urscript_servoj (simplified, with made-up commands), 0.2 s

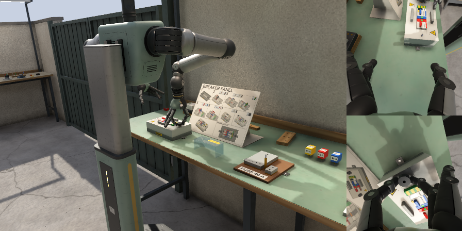R joints 82 11 -115 120 -71 -20 48, 306 -26 88, -1 0 -100, -87 50 0, 21, tips 0 -20 145, 23 88 141, 0 19 146, -23 79 145. L joints 73 82 -100 102 -50 33 108, 399 337 153, -2 -69 -73, -100 5 -2, 123, tips 0 71 145, 23 -103 129, 0 -70 147, -23 -102 129. Torso joints 898. Base. Camera -753 -1122 603, 65 70 -29, 72 -69 -6
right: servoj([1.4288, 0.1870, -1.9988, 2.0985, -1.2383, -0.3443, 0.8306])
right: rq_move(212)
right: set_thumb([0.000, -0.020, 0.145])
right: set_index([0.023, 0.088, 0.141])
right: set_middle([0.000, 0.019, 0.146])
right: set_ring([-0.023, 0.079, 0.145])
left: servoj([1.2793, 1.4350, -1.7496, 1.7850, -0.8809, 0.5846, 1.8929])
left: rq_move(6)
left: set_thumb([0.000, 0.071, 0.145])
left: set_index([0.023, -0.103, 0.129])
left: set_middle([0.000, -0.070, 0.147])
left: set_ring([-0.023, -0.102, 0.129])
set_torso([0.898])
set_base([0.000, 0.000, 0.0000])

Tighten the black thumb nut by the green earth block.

right: servoj([1.4326, 0.1799, -2.0019, 2.0991, -1.2448, -0.3441, 0.8191])
right: rq_move(241)
right: set_thumb([0.000, -0.018, 0.144])
right: set_index([0.023, 0.089, 0.140])
right: set_middle([0.000, 0.014, 0.145])
right: set_ring([-0.023, 0.080, 0.144])
left: set_thumb([0.000, 0.072, 0.146])
left: set_index([0.023, -0.102, 0.129])
left: set_middle([0.000, -0.069, 0.147])
set_base([0.000, 0.000, 0.0001])
